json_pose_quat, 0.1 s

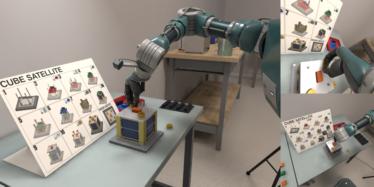R 511 -133 124, 1 0 -100, 65 -76 0, 16, tips 14 31 124, 24 63 126, 6 62 125, -10 42 56, -22 41 51. Base. Camera 269 620 420, 26 -91 -31, -96 -27 -1
{"arm": {"position": [0.511, -0.133, 0.124], "rotation": [0.001, -0.937, -0.348, -0.004], "gripper": 0.016, "thumb": [0.014, 0.031, 0.124], "index": [0.024, 0.063, 0.126], "middle": [0.006, 0.062, 0.125], "ring": [-0.010, 0.042, 0.056], "little": [-0.022, 0.041, 0.051]}, "base": [0.000, 0.000, 0.000]}

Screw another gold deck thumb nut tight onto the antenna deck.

{"arm": {"position": [0.510, -0.131, 0.124], "rotation": [0.002, -0.965, -0.261, 0.001], "gripper": 0.002, "thumb": [0.016, 0.037, 0.123], "index": [0.023, 0.059, 0.125], "middle": [0.006, 0.059, 0.124], "ring": [-0.011, 0.043, 0.056], "little": [-0.021, 0.040, 0.052]}}
